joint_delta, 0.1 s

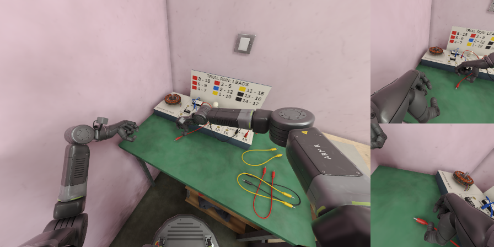R joints 81 18 -106 73 80 -30 34, 554 31 905, -13 23 -96, 85 53 1, 14, tips 17 26 105, 18 67 106, 6 43 72, -10 40 65, -21 39 58. L joints 13 24 10 111 57 -82 24, 463 234 988, 2 -67 -74, -100 -4 0, 11, tips 17 -28 106, 18 -66 108, 6 -43 74, -10 -40 66, -21 -39 60. Torso joints 365. Base. Head 0 45. Camera 76 2 1460, 70 0 -71, 0 -100 0

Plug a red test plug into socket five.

R419509554455607543412501t501500501i499499502m500500502r500500502l500500502 L499500500500500501499501t500500500i500500500m500500500l500501500 B500500500 E500500
